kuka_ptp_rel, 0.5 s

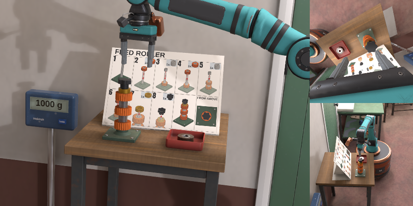R joints -12 25 54 0 101 93, 866 175 261, 0 0 -100, 99 17 0, 80. Base. Camera -6 1515 528, 49 -83 -24, -85 -52 6

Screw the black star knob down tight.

PTP_REL {A1 0.05, A2 -1.92, A3 1.19, A4 0.01, A5 0.55, A6 -16.31}
